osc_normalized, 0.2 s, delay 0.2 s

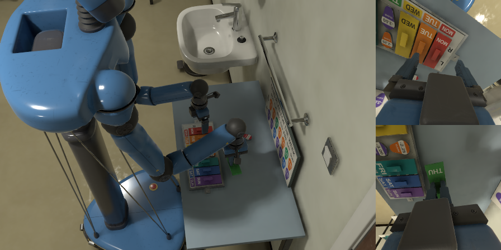R 468 -95 66, 0 -1 -100, 99 12 0, 13. L 355 130 62, 0 -1 -100, -29 96 0, 94. Base. Camera 243 -975 1440, 3 62 -78, 99 -10 -4

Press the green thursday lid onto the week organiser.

[-0.188, 0.143, -0.011, -0.009, -0.006, 0.611, 0.83, 0.002, 0.173, -0.001, 0.003, 0.005, 0.137, -0.99, 0.000, 0.000, 0.000]
